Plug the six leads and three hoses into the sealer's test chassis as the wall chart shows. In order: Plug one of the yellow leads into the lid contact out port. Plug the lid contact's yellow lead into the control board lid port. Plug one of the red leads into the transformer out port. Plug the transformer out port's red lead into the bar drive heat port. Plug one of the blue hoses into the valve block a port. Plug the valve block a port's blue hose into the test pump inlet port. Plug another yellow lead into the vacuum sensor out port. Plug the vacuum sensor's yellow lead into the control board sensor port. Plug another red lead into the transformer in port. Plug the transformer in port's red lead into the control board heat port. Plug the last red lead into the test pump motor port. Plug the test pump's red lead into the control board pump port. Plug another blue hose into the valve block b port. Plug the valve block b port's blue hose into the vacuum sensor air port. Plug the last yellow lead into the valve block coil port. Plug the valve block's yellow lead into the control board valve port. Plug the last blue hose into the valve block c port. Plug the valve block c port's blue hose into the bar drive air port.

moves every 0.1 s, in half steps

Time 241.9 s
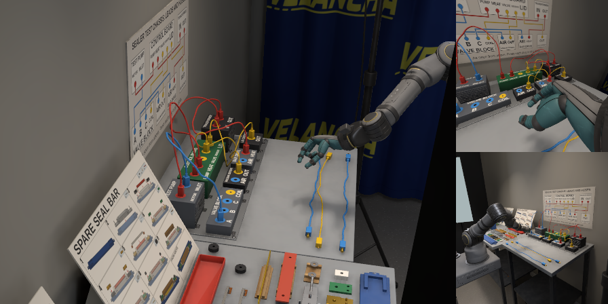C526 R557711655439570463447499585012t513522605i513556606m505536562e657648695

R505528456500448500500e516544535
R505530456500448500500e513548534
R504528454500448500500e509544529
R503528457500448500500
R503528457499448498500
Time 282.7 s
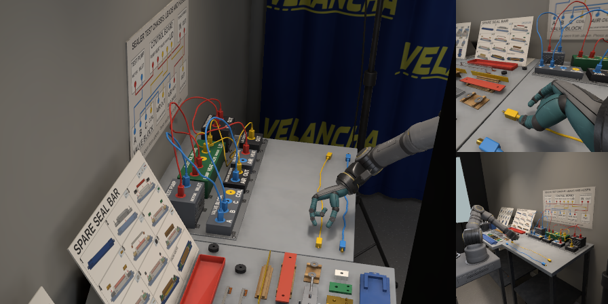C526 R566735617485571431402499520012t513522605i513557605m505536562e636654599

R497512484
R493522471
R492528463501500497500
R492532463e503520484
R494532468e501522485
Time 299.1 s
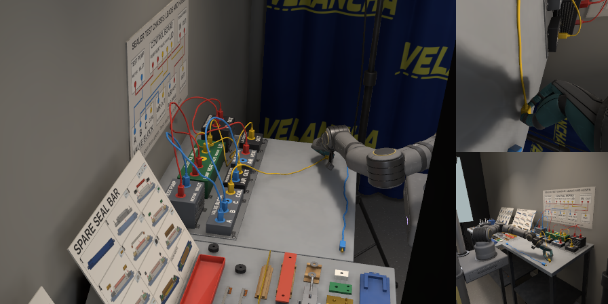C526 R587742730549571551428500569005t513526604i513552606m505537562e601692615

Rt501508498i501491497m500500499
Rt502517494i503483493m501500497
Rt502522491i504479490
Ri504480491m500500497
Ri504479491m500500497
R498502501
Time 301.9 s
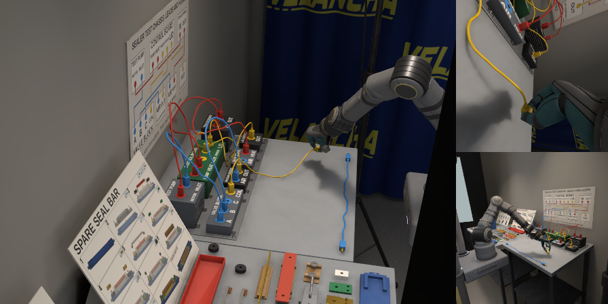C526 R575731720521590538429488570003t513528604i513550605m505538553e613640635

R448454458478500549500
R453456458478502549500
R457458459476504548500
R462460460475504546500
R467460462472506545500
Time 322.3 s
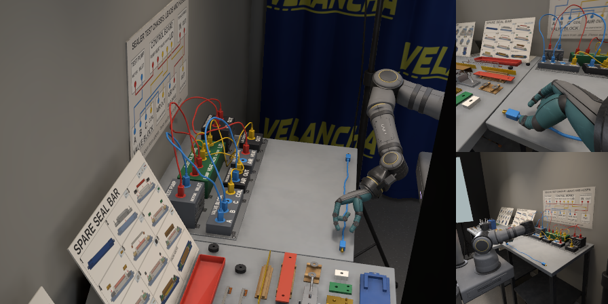C526 R580736613484571431402500522013t513522604i512557605m506537562e621676714

R490530463499494498500
R490532463500494500500
R494530468
R496524480
R498516488t500503500i500497500
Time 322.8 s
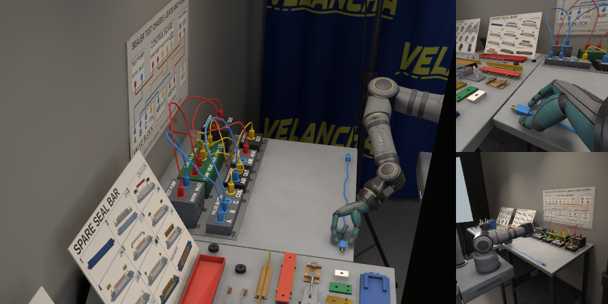C526 R579741607487571431402500519013t513522604i512557605m506537562e617681709

R498510494t500505500i501494500
hold
Rt500504500i501494500
R500500500t500504500i501494500
Rt500502499i500496499
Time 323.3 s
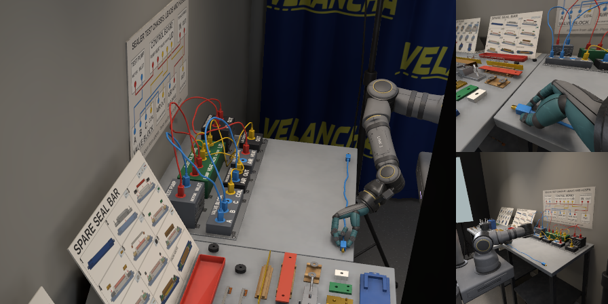C526 R579742606486571431402500519005t513526605i513551606m506537562e617682708

Rt500510497i501490496m500499499
Rt501517494i502484493m500500497
Rt501513495i502488495
Rt500510497i501492497m500500497
R500494500m500500497
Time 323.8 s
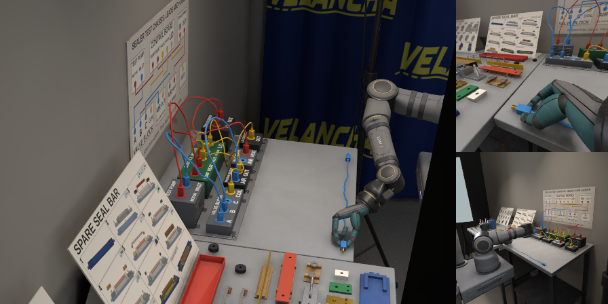C526 R579742606486571431402500519004t513527604i513550605m506537559e617682708

R500486500503498501500
R498470501507496502500t501509497m500500497e502462499
R495456504512492505500e506446498
R485444507517488507500e510426492
R475438512525484511500m500500498e515420495
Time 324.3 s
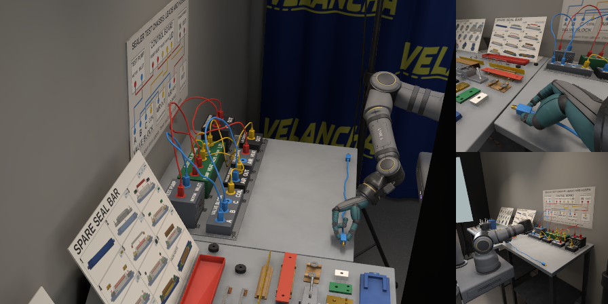C526 R578736607488575435401497515004t513527604i513550605m506537556e617676708

R458440520530480513500e521414493
R446448528535478516500e523418493
R435456532537476517500m500501498e524420484
R428464536540476519500
R424466537540474519500
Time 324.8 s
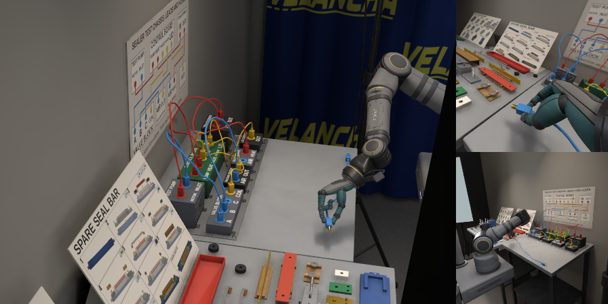C526 R567728612487587452401485498004t513527604i513550605m506538553e621660705

R422468538540474519500
R422468538540474519500
R422470538540474519500
R422470538540474519500t501512497i502489496
R422468538540474519500t501514496i502487495
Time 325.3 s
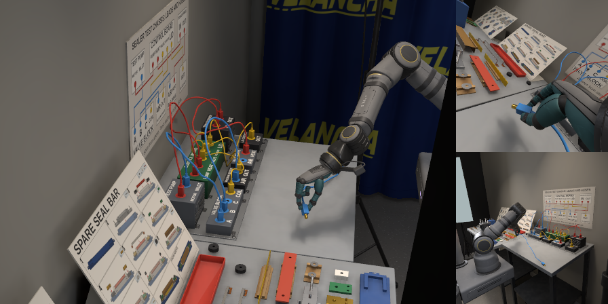C526 R552723620483595473406477476004t513527604i513550605m506538553e624650699

R424468539540476519500t501512497i502489496
R426468539540476519500t501514495i502487495
R426470539540476519500t501516494i503485494
R426472537540474519500t501518493i503482493
R424472537540474521500t502520492i504480491
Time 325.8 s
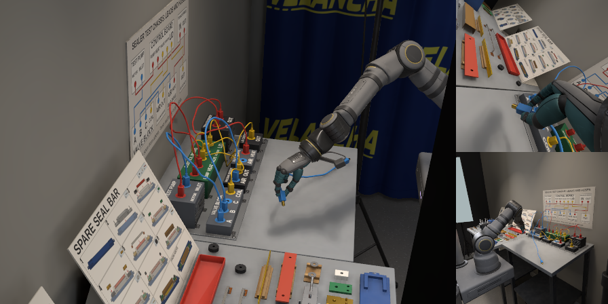C526 R538718627475597495414475455003t513528604i513550605m506538553e625647692

R424472537542474520500t502520492i504479491
R424472539542474520500
R424474539542474518500
R425474541542474518500
R425476541540474519500
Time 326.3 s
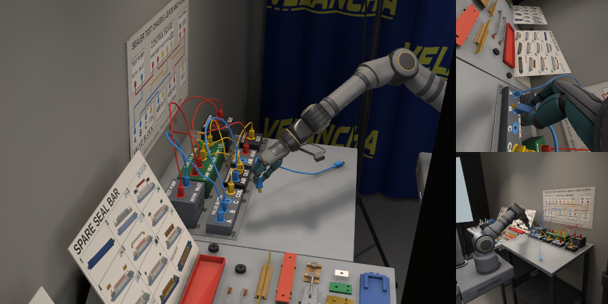C526 R523713635463591515426480436003t513528604i513550605m506538553e621652690

R426482539540474521500
R430492537540474521500
R435508534540474519500
R445526531537476517500
R456546525535478516500
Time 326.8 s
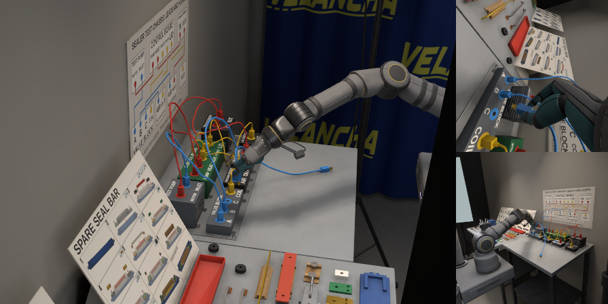C526 R510713642449581529440491421003t513528604i513550605m506538553e616661689

R466560519530482513500
R477562512525484511500
R483560506520488508500t501514495i503485494e489536487
R490544503513492506500t500508497i501491497e491528492
R494532502508494506500
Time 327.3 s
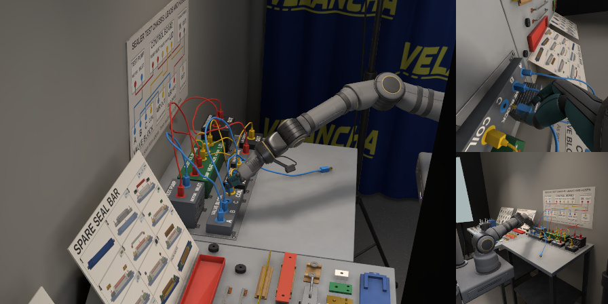C526 R506724644441572536448499415004t513527604i513550605m506538553e613669686

Ri501491497
R499508503
R501504502
hold
hold
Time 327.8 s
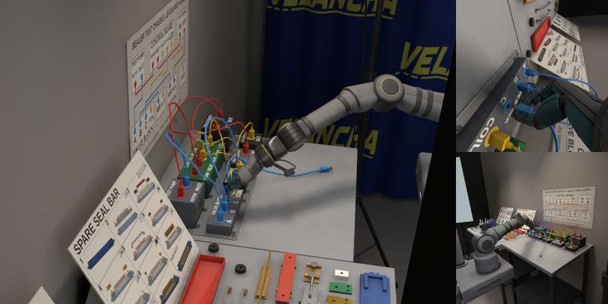C526 R505726644440571536449500414004t513527604i513550605m506538553e613670686

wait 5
R503498503
hold
hold
R501498502
hold
hold
R498502501507500502500
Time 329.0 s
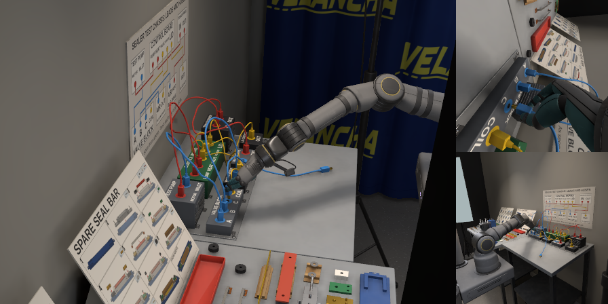C526 R506726644440571536449500414004t513527604i513550605m506538553e613670686

R496506501512500505500
R496510501
R498510501508500504500
R500510500
R500508500
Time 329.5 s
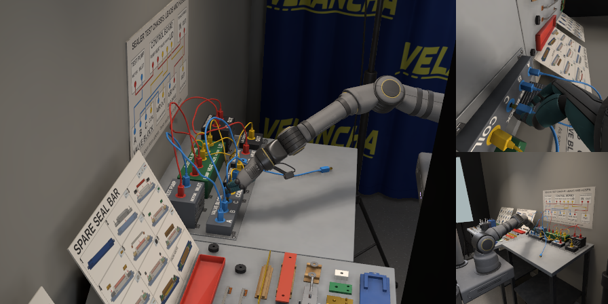C526 R505727644438568540449503414004t513527604i513550605m506538553e613670684

R502508499
R501508502
hold
hold
hold
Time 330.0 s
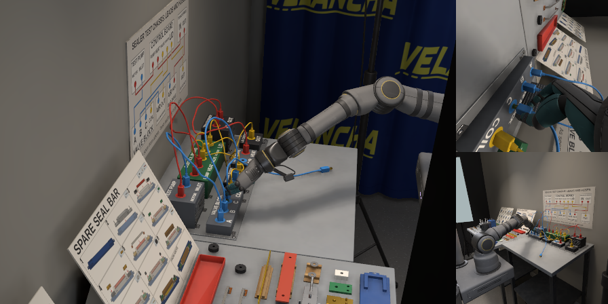C526 R505729644438568540449503414004t513527604i513550605m506538553e613671683

hold
R503508503t501514496i502487495
R504514505t502515495i503486494
R504520505t502519493i503482492
R504524507t503521491i504479490
R502526506t504524489i505476488
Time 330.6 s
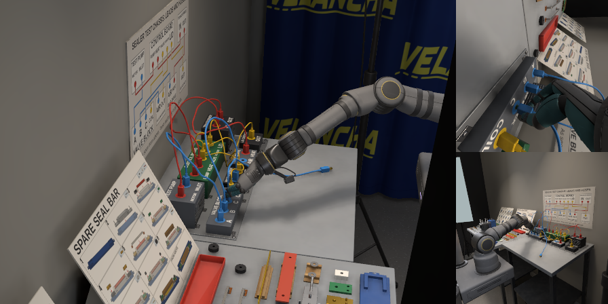C526 R506730644437567539449503414003t512528603i513550605m506538553e613671683

R502524506t505527487i506473485
R500522506t505529486i506470483
R501520508t506530485i507468481
hold
R502514508
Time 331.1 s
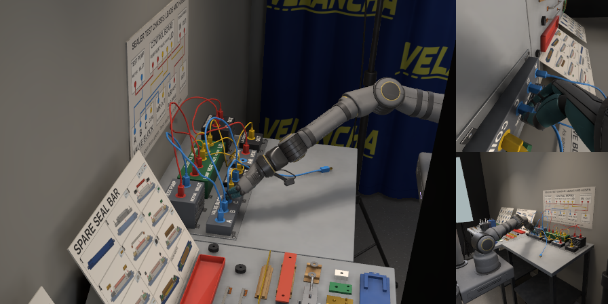C526 R506732644437567539449503414002t511529603i513550605m506538553e612671683

hold
R502510506
hold
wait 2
R499504503
R498500501t506523490i505475488
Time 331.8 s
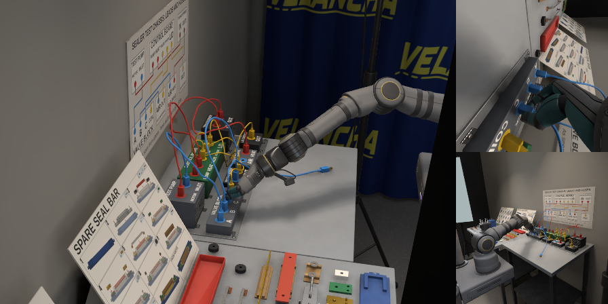C526 R506732644437567539449503414002t511529603i513550605m506538553e612671683

R498498501t502508497i502491497
R497496499t499500500i500501500
Rt499499500i500502500
Rt499499500
Rt500499499i500502500
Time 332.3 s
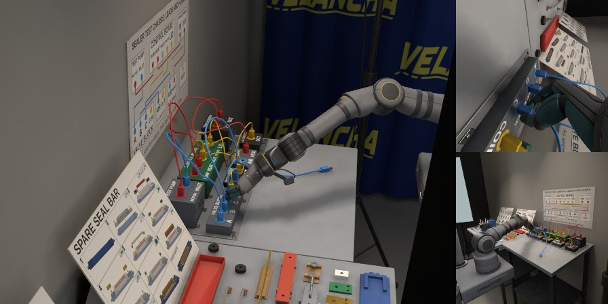C526 R505731644438568540449503414007t511526604i513552605m506538553e612671683

R501498502t500497499i500504500
Ri500503500
hold
Rt500498500m500499502
Rt501499501m500500505
R504494499i499501500m500500505
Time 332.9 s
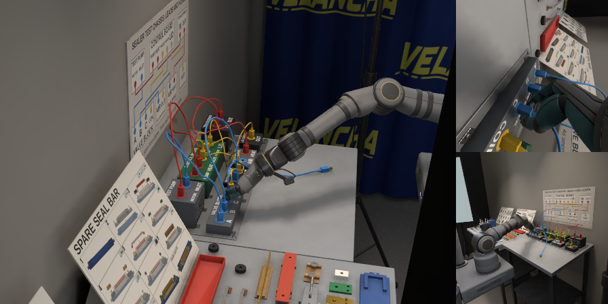C526 R505731644438568540449503414011t511523603i513555605m506537554e612671683

R511488494m499500505
R523474488t501500501
R536462482500502500500
R546446479500506500500m500500502e520440510
R552436485500512500500
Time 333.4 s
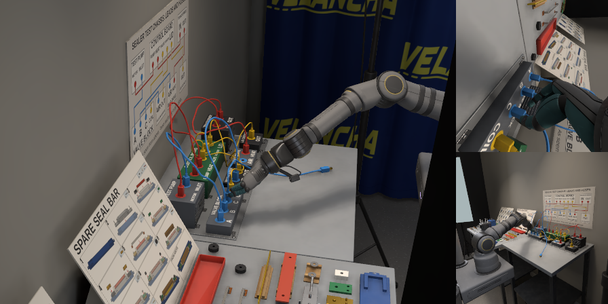C526 R510727642438567540448503415012t512522605i512557605m505537559e614665684

R557434500498522501500m500500502
R557442521498532501500
R560458542498540501500
R561476558498546501500m500500501
R564492567498550501500
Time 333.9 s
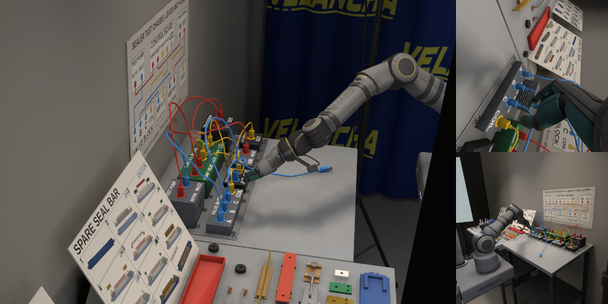C526 R521717645447568551433502426012t512522605i512557605m505537561e620652686

R568502573498552501500
R572508573500554500500m500500501
R575510576500554500500
R575510576500554500500
R575510576498554501500e520478508
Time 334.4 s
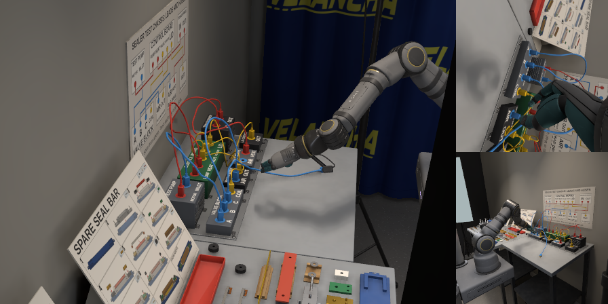C526 R535718659466568565412501452012t512522605i512557605m505537562e626645687

R575510576498554501500
R575510576497556499500
R575512576499556498500
R575512576499554498500
R575512576499554498500
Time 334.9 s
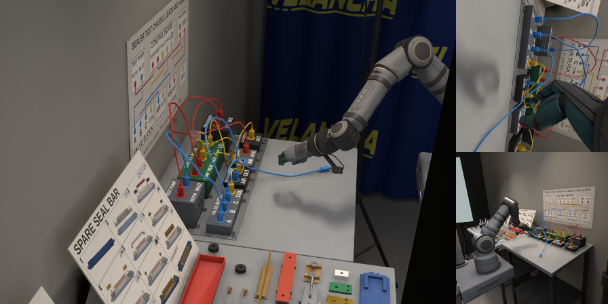C526 R549720673489569572401500485012t512522605i512557605m505537562e629641688

R576510578498554501500
R576510578498556501500
R575510576498554501500
R575512576497554499500e509494516
R573512577499554498500
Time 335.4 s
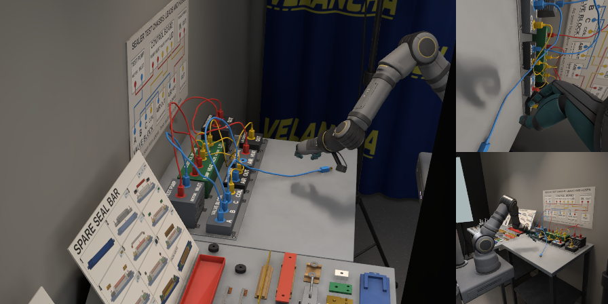C526 R564722687513570570402499519012t512522605i512557605m505537562e632638690

R573512577499554498500
R574514579499554498500
R573520575498550501500
R569530570498546501500
R560538560498540501500
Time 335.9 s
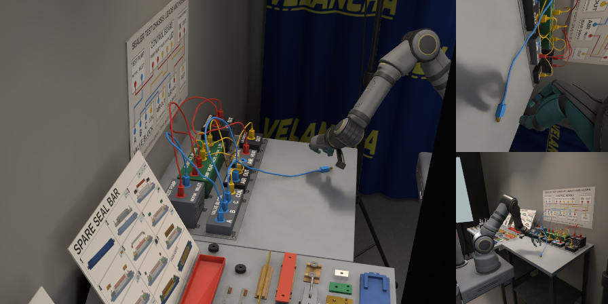C526 R579725701536571561414500551012t512522605i512557605m505537562e634637693

R550544551499532498500
R536540539499524498500
R526532527
R514520517500510500500
hold
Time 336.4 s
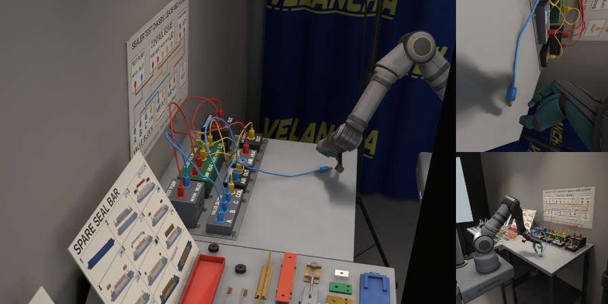C526 R586732708545571554423500564012t512522605i512557605m505537562e632640695

hold
R501502502
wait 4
R500500500
hold
hold
R494502500500506500500
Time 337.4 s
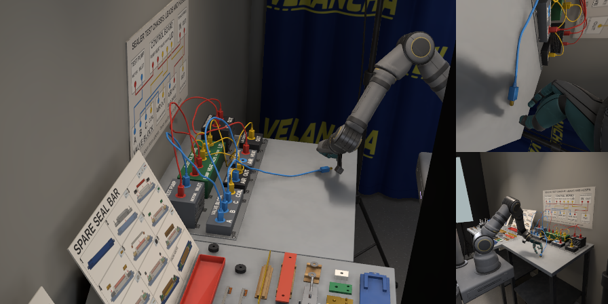C526 R587733708546571554424500565012t512522605i512557605m505537562e632640696

R489506499500514500500e484520507
R481512500500526500500
R474516498500538500500
R468520500500546500500
R466522499500550500500
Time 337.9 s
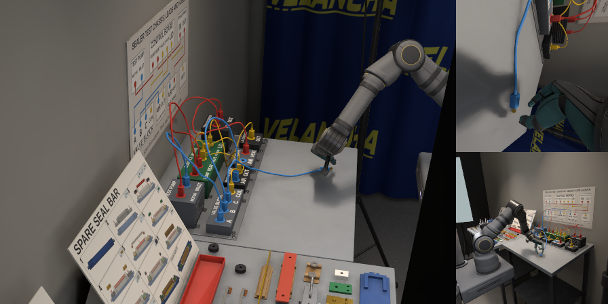C526 R583736708556571544438500579012t512522605i512557605m505537562e627646696

R468522498500550500500
R470522499500546500500
R479524500500538500500
R488526502500526500500
R497522503
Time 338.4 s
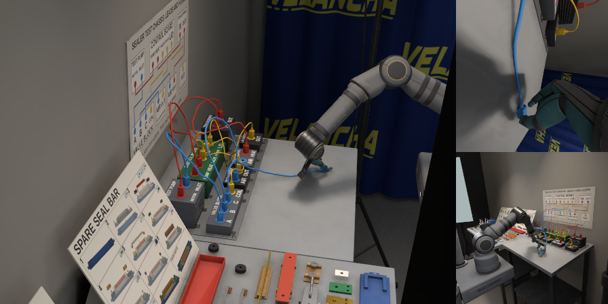C526 R579740707565571527461500592012t512522605i512557605m505537562e619658695

R501518502t500504500i500498500
Rt500506500i500496500
R501506502
R501504502t500506500i500495500
Rt500505500i500495500
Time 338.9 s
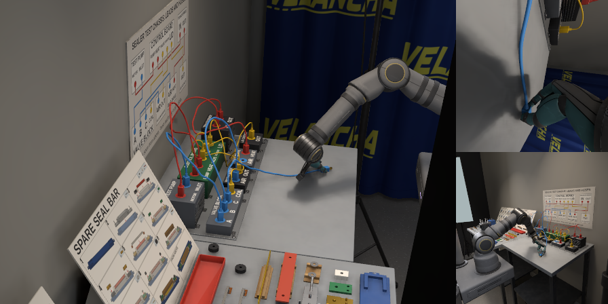C526 R579742707566571527462500593004t512528605i513553606m505537562e618660695

Rt500502500i500499500
Rt502509497i502491497m500500499
Rt503518493i503483493m500500497
Rt503523489i504478490
R500498500t503522490m500500497
R501492502499502503500t503523490i504478490m500500497
R501484502497500505500
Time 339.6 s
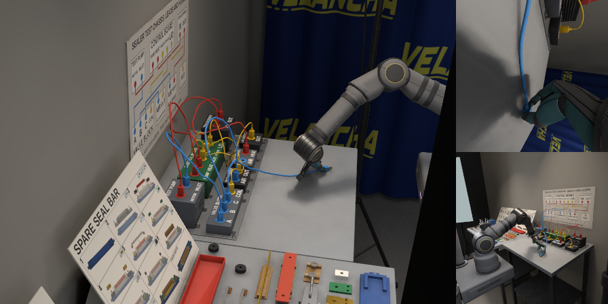C526 R579742707566571526462500593001t512530604i514551605m505537559e618660695

R501468502495500512500m500500497e520468515
R499456503492500520500
R497448503488500529500
R496448506486500534500i504478491m500500498
R491452505484500541500
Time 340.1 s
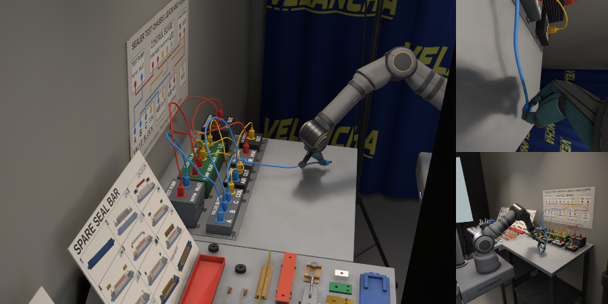C526 R578735707556580523462500593002t512530604i513551605m505537556e624651698

R489458506481502546500
R487462506480502549500m500501498
R486464509478502549500
R486466509480500549500
R486466509480500549500
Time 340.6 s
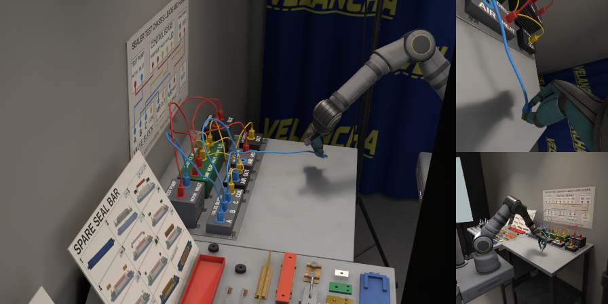C526 R575729708528595511463500593002t512530604i513551605m505538553e635639700

R485468507480500549500e566454504
R481468506480502549500
R470468505483504550500
R454468502484510549500
R431468501488516548500
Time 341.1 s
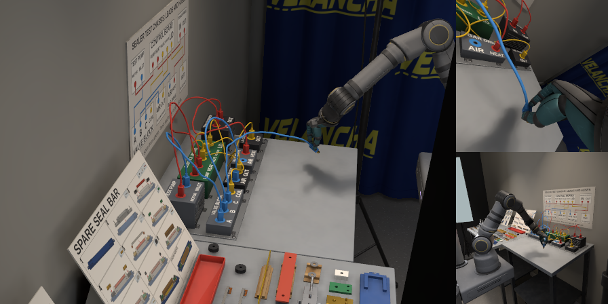C526 R569723709497600500465499593002t512530604i513551605m505538553e646632700

R411466498491524545500
R393466495493528544500
R384468494495530544500
R382468494497532543500e437546500
R384470492497532541500
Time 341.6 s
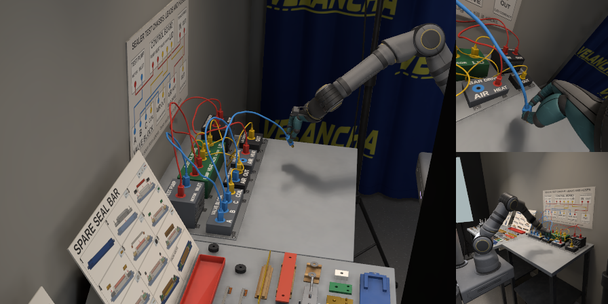C526 R549716708468595498482496598002t512530604i513551605m505538553e639636700

R384470492497532541500
R384474492497532543500
R390490492497532543500
R401508494497530541500
R420532494497528537500t504522491i504478490
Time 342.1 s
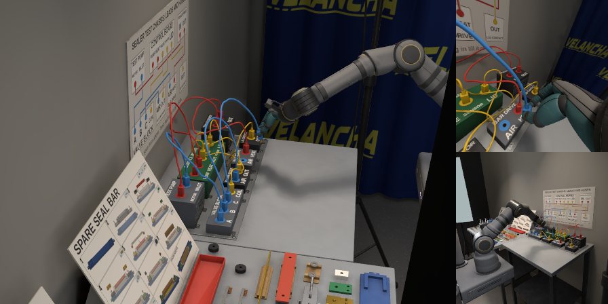C526 R527712707445583505504496600002t512530604i513551605m505538553e625648696

R440552496498524532500
R460562498499520528500
R475564500499516523500
R485550501
R492536502499508511500
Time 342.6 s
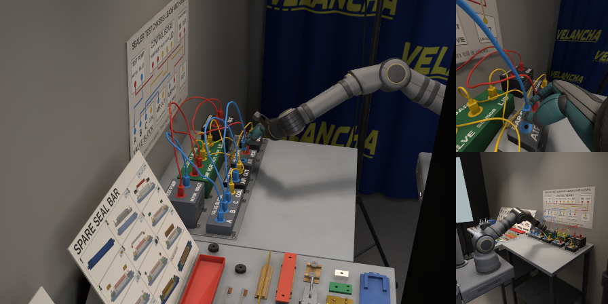C526 R518722706432573512518500598002t512530604i515551605m505538553e617659692

R496520501
R499512503
hold
hold
Rt505522491
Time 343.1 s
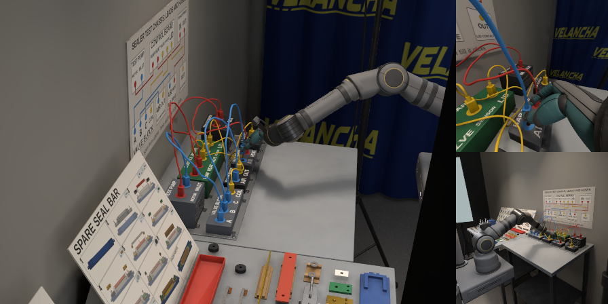C526 R518725706431571513519500598002t512530604i515551605m505538553e616662691

hold
hold
R502504499498500501500e501502508
R504508499496500501500
R504512499
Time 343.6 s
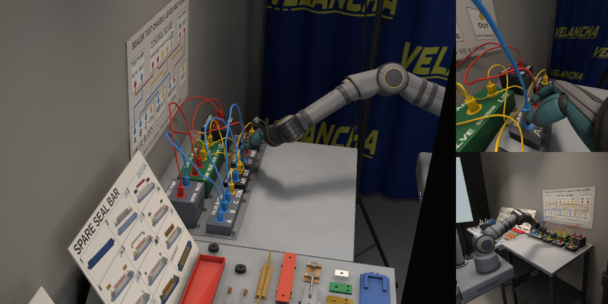C526 R518726706431571513519501598002t513530604i515551605m505538553e616662692

R503512501
R502512499
R500510500
R500510500
R501508502
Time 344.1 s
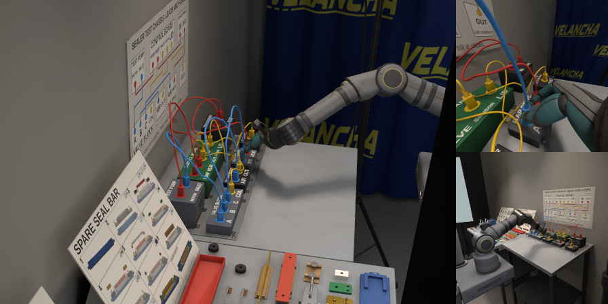C526 R518728706430571512519502598002t513530604i515551605m505538553e616663692

hold
hold
hold
hold
hold
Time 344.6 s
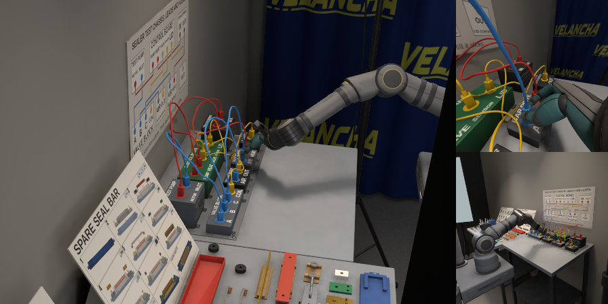C526 R518729706430571512519502598002t513530604i515551605m505538553e616663692

hold
R499508498t506526488i504474487
R499514498t506532483i505469482
R499522496t507533482i506468481
R498526494
R498526494t505533482
